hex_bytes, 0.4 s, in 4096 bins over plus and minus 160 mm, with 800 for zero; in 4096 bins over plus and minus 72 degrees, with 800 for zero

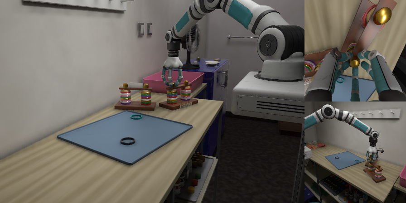R 113 307 1484, 0 100 -1, 26 -1 -97, 32, tips 0 -24 147, 23 -8 147, 14 19 147, -14 19 147, -23 -7 146. Base. Camera 443, 0 27 96, 100 0 0

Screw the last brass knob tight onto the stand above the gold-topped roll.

7F4803801806803855F068008537FD7AE82680B7D27BC8028277D07FE8348117FF800800800
